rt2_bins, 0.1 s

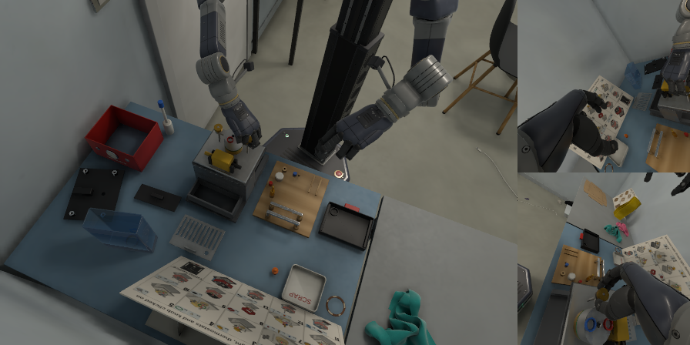R 471 13 224, -1 0 -100, 6 100 0, 18, tips 15 33 124, 24 65 125, 6 68 125, -10 40 61, -20 39 55. L 456 270 414, 25 -9 -96, -91 33 -26, 64, tips 15 -7 125, 24 -86 126, 7 -86 126, -10 -41 66, -21 -39 59. Base. Camera 898 404 1068, -38 -30 -88, -67 74 4

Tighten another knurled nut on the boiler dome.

0 128 129 128 128 128 94 245 128 128 128 128 128 128 128 128 128 128 128 128 128 128 128 128 128 128 128 128 128 84 128 128 128 128 128 128 128 128 128 128 128 128 128 128 128 128 128 128
